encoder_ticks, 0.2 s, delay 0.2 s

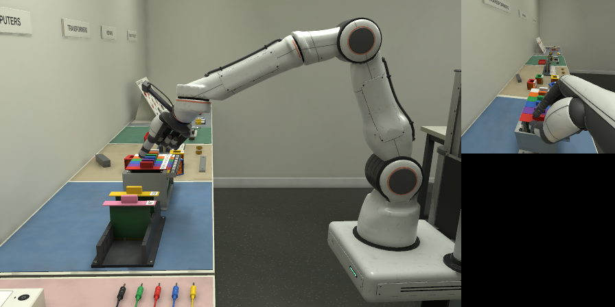R joints 5 15 101 -81 59 128, 722 -219 187, 59 -17 -79, -16 -98 10, 0, tips 22 52 176, 23 82 178, 10 61 95, -14 59 83, -31 56 76. Torso joints 373. Camera 566 961 492, -8 -96 -26, -100 8 2
2101,2220,3194,1130,2717,3505,0,22,52,176,23,82,178,10,61,95,-14,59,83,-31,56,76,373

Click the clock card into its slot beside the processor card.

1997,2217,3181,1173,2802,3502,0,21,51,176,23,82,178,9,62,104,-14,57,93,-30,56,80,373
